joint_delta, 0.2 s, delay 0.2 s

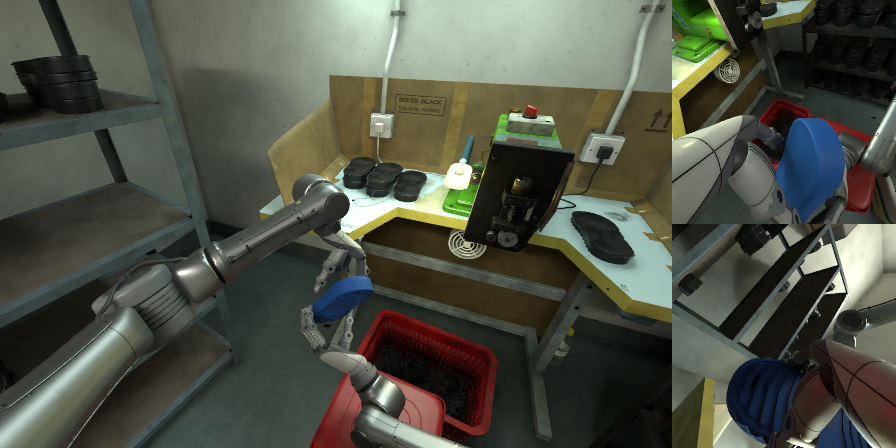R joints 28 18 -65 72 44 53 -95, 666 22 684, 91 14 39, -29 88 38, 104, tips 9 -11 132, 25 111 135, 6 108 135, -11 108 131. L joints 67 21 -48 77 76 -90 5, 659 -13 775, -39 20 -90, -43 82 37, 104, tips 9 10 133, 26 -112 135, 7 -113 135, -11 -43 71. Torso joints 559. Base. Head 0 32. Camera 145 0 1279, 84 0 -54, 0 -100 0

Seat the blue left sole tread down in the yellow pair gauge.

R500500501501500498499486t503537503i498482504m500486500r500495500 L479506495536490504520500t500500500i500501501m500499500r500500499 B500500500
